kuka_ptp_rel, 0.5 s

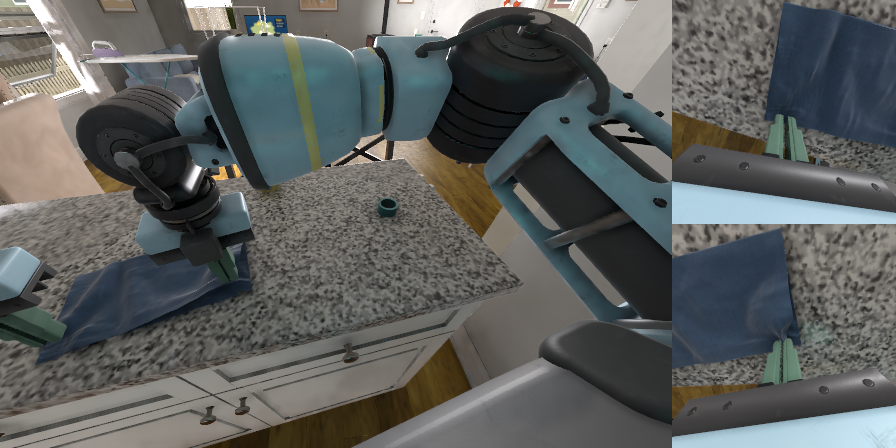R joints 143 2 -99 88 -68 83 -102, 452 66 964, 0 0 -100, 8 -100 0, 2. L joints 141 62 -98 120 103 -94 62, 435 286 958, 1 0 -100, 7 -100 0, 5. Torso joints 347. Camera 212 -27 1252, 69 -23 -69, -32 -95 0

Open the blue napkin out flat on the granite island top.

R: GRIP(0.1)
L: PTP_REL {A1 -2.81, A2 1.42, A3 -0.59, A4 1.54, A5 -2.87, A6 1.89, A7 -0.06}
L: GRIP(24.0)
